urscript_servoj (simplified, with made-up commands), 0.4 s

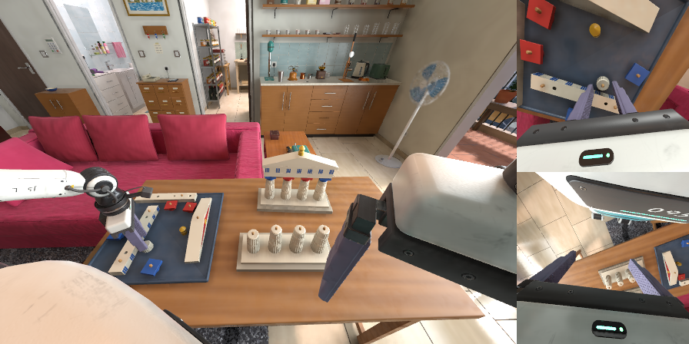R joints 115 23 -71 121 -54 101 -74, 248 -61 374, 0 0 -100, 1 100 0, 128. L joints 55 109 -88 114 -93 57 -25, 237 534 60, 0 0 -100, -53 -85 0, 45. Torso joints 390. Base. Camera 146 41 592, 69 38 -61, 48 -88 0
right: servoj([2.0122, 0.4072, -1.2364, 2.1185, -0.9459, 1.7577, -1.2904])
right: rq_move(0)
left: servoj([0.9617, 1.8982, -1.5323, 1.9916, -1.6240, 1.0002, -0.4392])
left: rq_move(165)
set_torso([0.390])
set_base([0.000, 0.000, 0.0000])

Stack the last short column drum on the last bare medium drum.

left: servoj([0.9302, 1.8500, -1.5767, 1.9552, -1.6573, 0.9290, -0.4420])
set_base([0.000, 0.000, 0.0004])
